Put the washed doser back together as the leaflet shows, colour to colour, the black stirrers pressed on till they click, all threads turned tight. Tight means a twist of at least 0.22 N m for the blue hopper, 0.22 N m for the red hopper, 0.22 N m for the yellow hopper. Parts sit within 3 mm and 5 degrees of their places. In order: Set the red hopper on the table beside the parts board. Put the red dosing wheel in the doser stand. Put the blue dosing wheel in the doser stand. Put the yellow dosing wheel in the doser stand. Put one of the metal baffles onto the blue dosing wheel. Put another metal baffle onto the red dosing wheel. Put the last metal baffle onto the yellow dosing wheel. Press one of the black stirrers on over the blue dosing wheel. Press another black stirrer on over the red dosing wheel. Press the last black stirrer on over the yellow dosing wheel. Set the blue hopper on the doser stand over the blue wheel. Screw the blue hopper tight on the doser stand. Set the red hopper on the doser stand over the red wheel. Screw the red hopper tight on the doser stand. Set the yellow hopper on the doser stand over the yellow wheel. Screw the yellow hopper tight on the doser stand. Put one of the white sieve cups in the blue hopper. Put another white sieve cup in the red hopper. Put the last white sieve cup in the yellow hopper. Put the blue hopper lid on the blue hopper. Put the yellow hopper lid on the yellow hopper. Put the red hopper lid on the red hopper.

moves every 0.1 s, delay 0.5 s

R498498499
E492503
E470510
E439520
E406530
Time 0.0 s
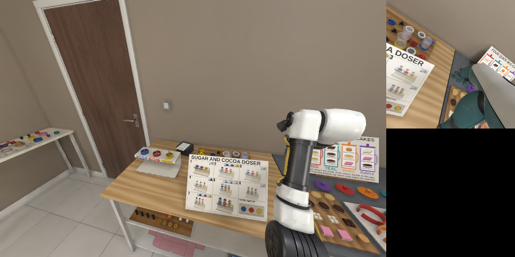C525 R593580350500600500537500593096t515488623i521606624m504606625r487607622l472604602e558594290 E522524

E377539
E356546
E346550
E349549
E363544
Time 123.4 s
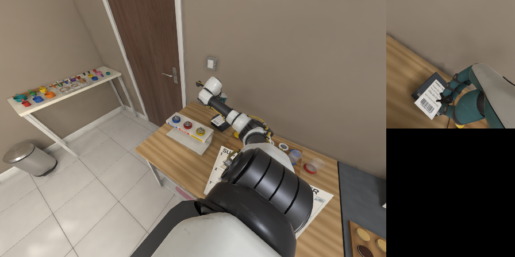C547 R534629425500600500556500583010t515534624i524559625m506560625r490543556l478542551e559594332 E451547

R442500491500490500500
R443505489501490500500
R444510486501490501500
R446514483500491501500
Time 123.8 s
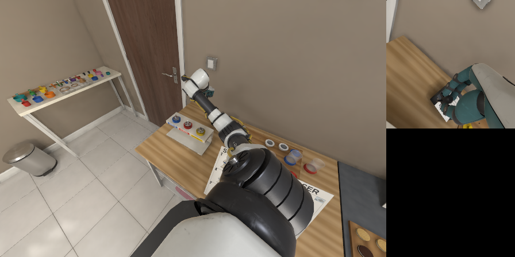C547 R514620425500600499542500591010t515534624i524559625m506560625r490543556l478542551e541600335 E451547

R452518482500491500500
R460522484500491500500
R472522488500493500500
R484519493500495501500
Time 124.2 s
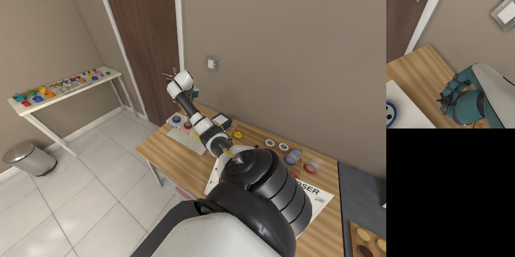C547 R491621422501600500528500596010t515534624i524559625m506560625r490543556l478542551e522604333 E451547

R493513496
hold
R500500498
hold
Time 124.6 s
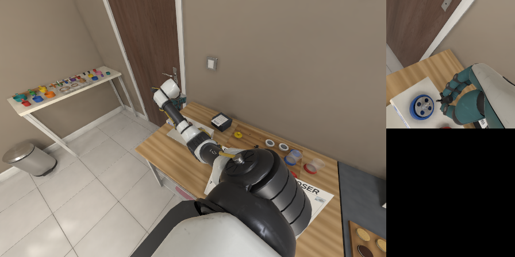C547 R473629416501600499516501599010t515534624i524559625m506560625r490543556l478542551e509608327 E451547

hold
hold
hold
R502499499
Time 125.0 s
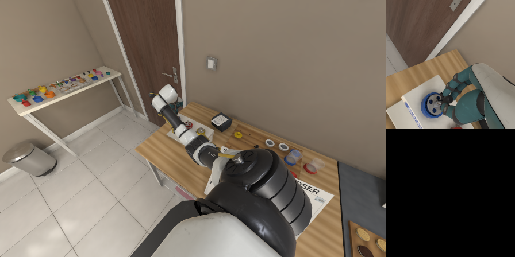C547 R470634415500600499513501599010t515534624i524559625m506560625r490543556l478542551e507610325 E451547

hold
R502499499
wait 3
R500499498
R499502499
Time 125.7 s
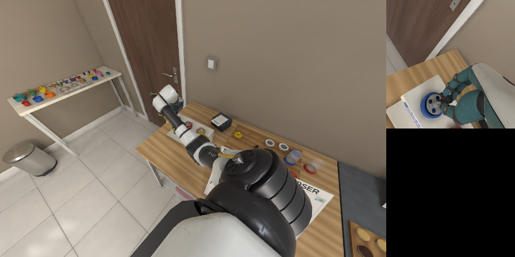C547 R471635415500600499513501599010t515534624i524559625m506560625r490543556l478542551e508610325 E451547

R499504499
R499504499
R500504498
R500504498
R501504498
R500505498
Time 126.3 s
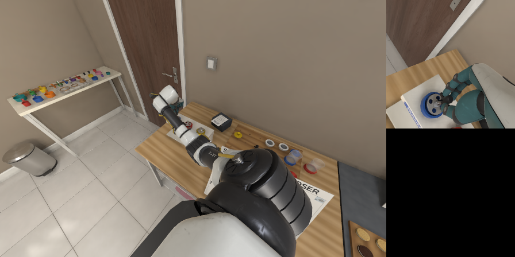C547 R471636415500600499513501599010t515534624i524559625m506560625r490543556l478542551e508611325 E451547

R500505498
R500505498
R500505498
R500504498
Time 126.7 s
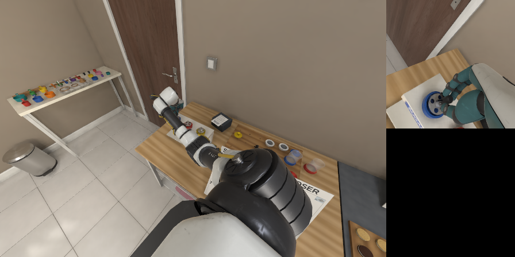C547 R470638415500600500513500599010t515534624i524559625m506560625r490543556l478542551e508611324 E451547

R500506497
R500508497
R500510497
R500512497
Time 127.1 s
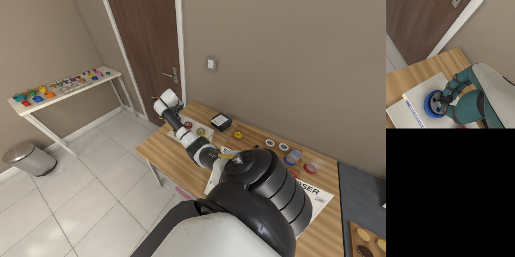C547 R471641415500600499513501599010t515534624i524560625m506560625r490543556l478542551e508612323 E451547

R500515497499499499500
R500516497
R500518496
R500521496
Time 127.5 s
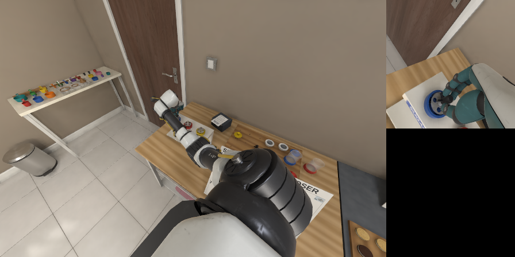C547 R470641416499600501513499599010t515534624i524560625m506560625r490543556l478542551e508612324 E451547

R500523496
R498500502500500500500
hold
hold
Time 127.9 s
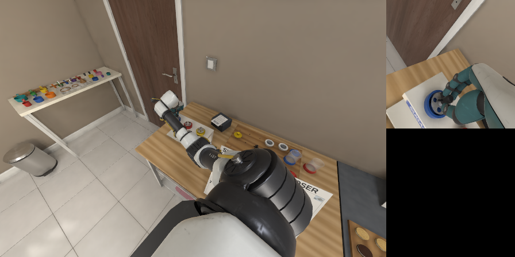C546 R470641416499600502513498599010t515534624i524560625m506560625r490543556l478542551e508612325 E451547

R499501499
hold
hold
R499499499
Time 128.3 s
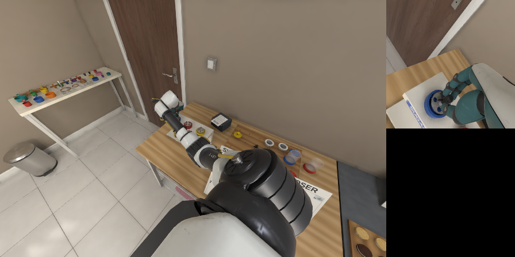C546 R470641417499600501513499599011t514534624i523560625m506560625r490543556l478542551e508612325 E451547

R499497499
R499495500
R499494500
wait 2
R500498498500500500500
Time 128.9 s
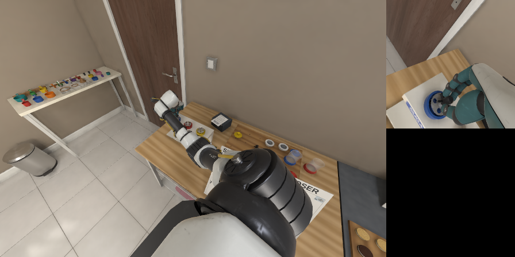C547 R470641416499600502513499599010t514533625i523559625m506559625r490543556l478542551e508612323 E451547

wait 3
Rt502513496i499495498m500496498l500500501
Rt502507498i500499499m500499499r500499503l500500502
Rt501499499i500504500m500504500r500499504l501498507
Rt501495500i500506500m500506500r500498508l501498505
Rt501494500m500506500r500499505
Rl500500502
Rr499500502
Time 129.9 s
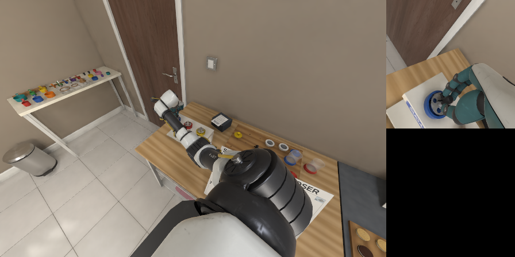C547 R470641415500600501513499599010t514534624i523559625m506559625r490543556l478542551e508612323 E451547

Rl500500502
R500495499r500500502
R500487499501500500500
R500478500501498500500r500499501l501500501
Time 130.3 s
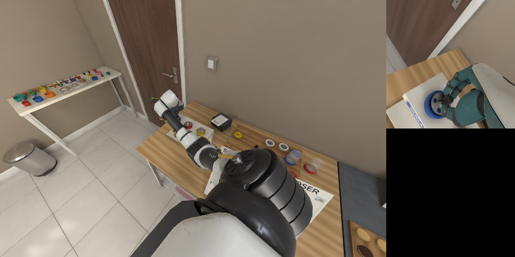C547 R470641415500600501513499599019t515530624i523564625m506564625r490541563l479540556e508612323 E451547

R503473501501496500500r500499501
R510470505500492500500t500499500i500501500
R522465512500487500500
R532461516500483500500
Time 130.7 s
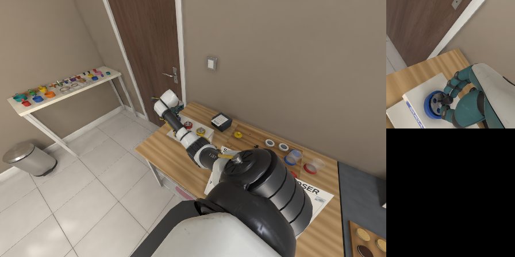C547 R470641415500600501513499599022t515528624i523565625m506566625r490541565l478540558e508612323 E451547

R539461513500481500500l500499500
R538466505500482500500
R535476495500483500500
R528489484500484500500
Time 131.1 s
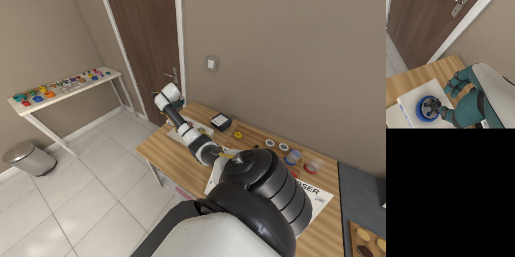C547 R473630417500600502505498600023t515528624i523566625m506566625r490540566l479540559e510610326 E451547

R522504472500484500500
R516515464500485500500
R510522460500487500500
R504523462499488500500
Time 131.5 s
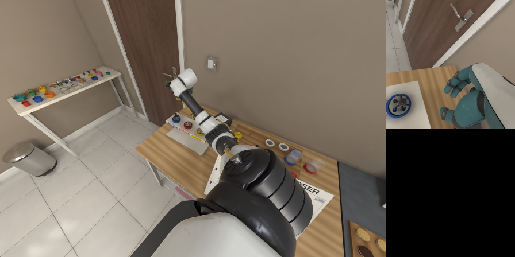C547 R487617422500600502481498598024t515527624i523566625m506566625r490540566l479539559e528603334 E451547

R499520468499490501500
R496515477499493501500
R496510487499496501500
R497505494499498500500
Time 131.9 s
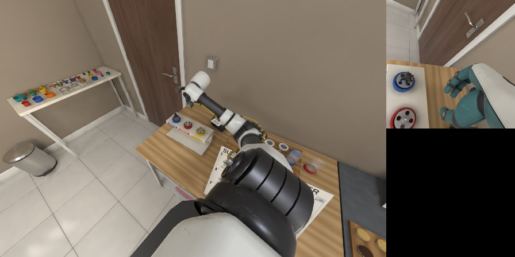C547 R495619414500600502463498593024t515527624i523566625m506566625r490540566l479539559e555597333 E451547

R499502498500499500500
hold
hold
hold
